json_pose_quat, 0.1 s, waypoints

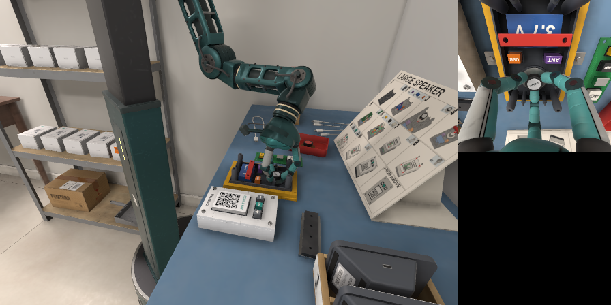R 128 -393 884, 0 0 -100, 98 18 0, 28, tips 0 -23 152, 19 11 153, -19 11 152. Base. Camera -290 -746 1239, 52 71 -48, 81 -59 0
{"arm": {"position": [0.128, -0.393, 0.884], "rotation": [0.001, -0.640, -0.768, 0.002], "gripper": 0.028, "thumb": [0.000, -0.023, 0.152], "index": [0.019, 0.011, 0.153], "middle": [-0.019, 0.011, 0.152]}, "base": [0.000, 0.000, 0.000]}

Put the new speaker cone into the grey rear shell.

{"arm": {"position": [0.128, -0.393, 0.883], "rotation": [0.000, -0.636, -0.771, -0.001], "gripper": 0.033, "thumb": [0.000, -0.026, 0.152], "index": [0.021, 0.012, 0.153], "middle": [-0.022, 0.012, 0.153]}}
